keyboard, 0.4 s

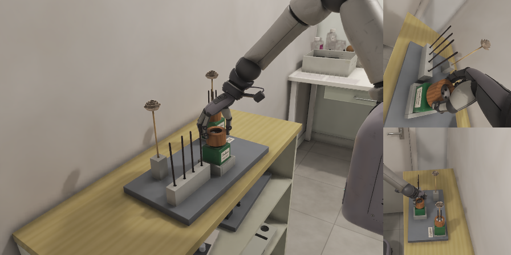R 51 409 812, 0 100 0, -97 0 -23, 50, tips 12 7 105, 18 69 105, 4 72 105, -11 67 102. Base. Camera 548, -2 43 90, 100 5 0

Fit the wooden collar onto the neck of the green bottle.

> a2 w1 e33 x15
